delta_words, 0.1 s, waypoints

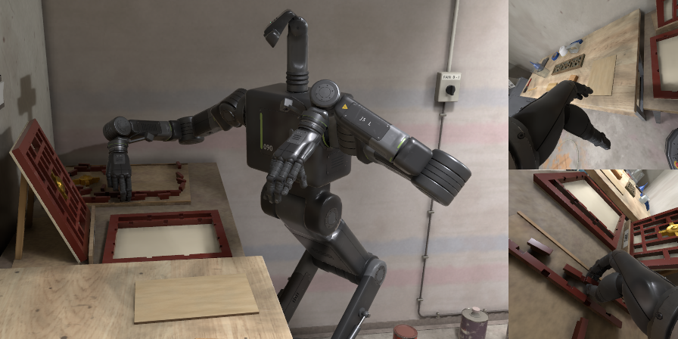R -399 623 1674, 0 100 1, 24 1 -97, 7, tips 15 35 124, 24 57 126, 6 58 125, -10 41 58, -21 41 52. L 82 416 1182, 0 100 0, 70 0 72, 96, tips 15 12 123, 21 -106 124, 4 -106 125, -13 -107 122, -28 -104 102. Base. Camera 1497, 1 30 95, 100 -2 0

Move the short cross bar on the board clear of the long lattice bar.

R up 3 tipaway 0 close 7t502512496i499493497m500494497r500501498l500501499 L near 1 B500500500
